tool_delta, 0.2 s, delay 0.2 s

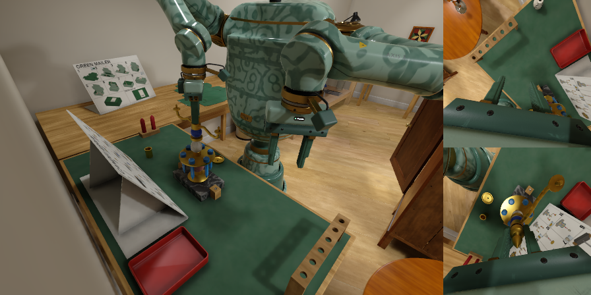R -72 279 599, -1 100 0, 2 1 -100, 27. L 143 264 365, 0 100 0, -99 0 12, 50. Base. Camera 546, 1 54 84, 100 -3 0

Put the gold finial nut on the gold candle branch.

R501500499500501494473 L500500500 B500500500
